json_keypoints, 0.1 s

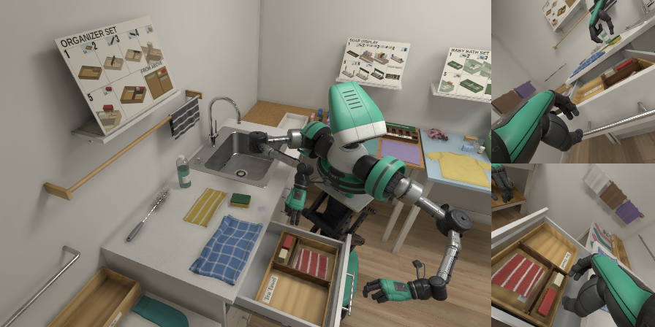R 411 38 227, 2 -1 -100, 88 48 2, 39, tips 14 20 124, 23 74 126, 6 74 126, -10 40 66, -21 40 59. L 400 424 132, 34 -36 -87, -61 62 -50, 25, tips 15 -27 124, 24 -67 125, 6 -67 125, -10 -40 66, -21 -39 60. Base. Camera 1133 580 1164, -50 -63 -59, -79 62 1
{"right": {"points": [407.9, 38.9, 347.3, 384.6, 24.0, 226.9, 436.4, 52.4, 227.8], "thumb": [14.4, 20.0, 124.3], "index": [23.4, 74.0, 125.9], "middle": [6.4, 74.2, 125.5], "ring": [-9.7, 40.3, 65.6], "little": [-21.0, 39.6, 59.1]}, "left": {"points": [358.3, 467.6, 236.1, 385.8, 438.3, 120.8, 413.4, 410.2, 143.4], "thumb": [15.2, -26.6, 123.9], "index": [24.0, -66.6, 125.3], "middle": [6.0, -67.3, 125.2], "ring": [-9.7, -40.1, 66.0], "little": [-21.2, -38.9, 59.6]}, "base": [0.0, 0.0, 0.000]}

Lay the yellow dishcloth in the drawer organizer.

{"right": {"points": [433.3, 0.6, 365.1, 407.0, -15.8, 245.1, 461.7, 14.3, 245.2], "thumb": [15.0, 18.8, 124.3], "index": [23.4, 75.1, 125.9], "middle": [6.4, 75.3, 125.5], "ring": [-9.7, 40.4, 65.7], "little": [-21.6, 39.7, 58.5]}, "left": {"points": [358.3, 467.6, 236.2, 385.8, 438.4, 120.9, 413.4, 410.3, 143.5], "thumb": [15.3, -26.4, 124.0], "index": [24.0, -67.0, 125.0], "middle": [6.0, -67.2, 125.3], "ring": [-9.7, -40.2, 66.4], "little": [-20.7, -39.0, 59.1]}}
